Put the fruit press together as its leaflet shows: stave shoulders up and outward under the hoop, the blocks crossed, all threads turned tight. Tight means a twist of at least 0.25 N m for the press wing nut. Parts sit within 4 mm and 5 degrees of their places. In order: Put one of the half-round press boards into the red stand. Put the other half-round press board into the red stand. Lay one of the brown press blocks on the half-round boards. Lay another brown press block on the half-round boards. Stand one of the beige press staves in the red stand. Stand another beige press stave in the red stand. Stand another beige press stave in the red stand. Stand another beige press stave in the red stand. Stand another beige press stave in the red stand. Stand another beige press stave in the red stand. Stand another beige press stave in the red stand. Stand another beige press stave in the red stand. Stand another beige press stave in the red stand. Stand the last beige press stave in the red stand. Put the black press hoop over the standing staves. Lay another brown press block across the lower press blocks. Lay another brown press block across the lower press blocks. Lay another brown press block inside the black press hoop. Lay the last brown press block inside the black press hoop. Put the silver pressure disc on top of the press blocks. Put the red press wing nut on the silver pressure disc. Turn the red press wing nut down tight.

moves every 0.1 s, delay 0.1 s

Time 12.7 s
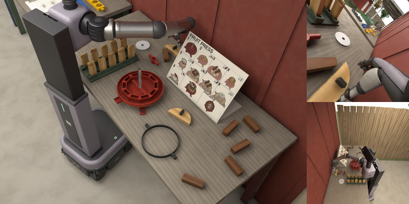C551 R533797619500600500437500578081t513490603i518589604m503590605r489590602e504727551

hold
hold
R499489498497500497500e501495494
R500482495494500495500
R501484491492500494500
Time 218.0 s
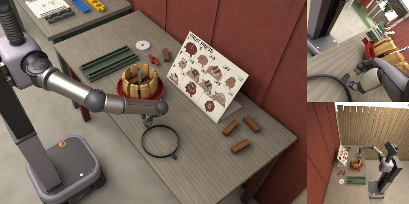C551 R493804467504600495441506581026t512520604i520559605m505559606r492534555e445724434

R499501500500499500500
hold
hold
hold
Rt500497501i500504502m500496498
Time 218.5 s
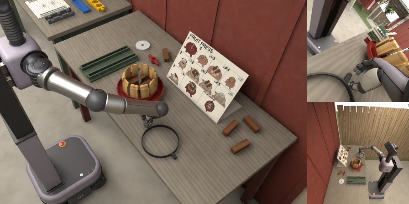C551 R493804467504600495440506580026t512520604i520559605m505559606r492534555e445725435

Rt500488502i498514502m499485488
Rt500477501i497523501m500480474
Rt500474498i494524497m500484467
Rt500481497i495516496m501493471
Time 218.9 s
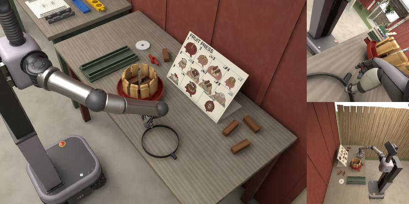C551 R493804467504600495440506580043t512503606i518578607m504541586r492534555e445725435

Ri496507497m501498486
Rm501498494
Rm500500496
R499501500t500504501i499496500m500500497
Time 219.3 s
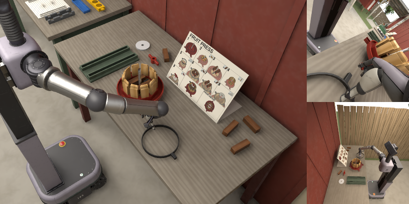C551 R493804467504600495440506580058t512490603i513585605m505536564r492534555e445725435

R499508500t501511501i500488500
R499517500499500500500t500515501i500490500e502511506
R499521500t500512500i500494499
R500520500t500511500i500493499
